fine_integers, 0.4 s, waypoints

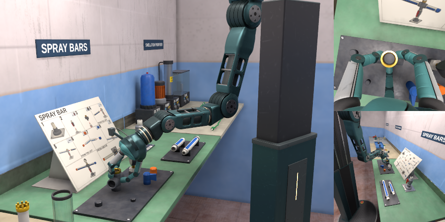R 190 504 65, 41 36 -84, 25 -93 -27, 32, tips 0 -24 153, 20 12 152, -22 13 153. Base. Camera -782 1040 504, 77 -60 -20, -62 -79 -1
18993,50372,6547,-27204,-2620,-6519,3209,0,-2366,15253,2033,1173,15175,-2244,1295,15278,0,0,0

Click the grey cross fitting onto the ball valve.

18993,50372,6747,-27201,-2629,-6544,1709,0,-28,14041,-592,-341,13469,859,-506,13275,0,0,0
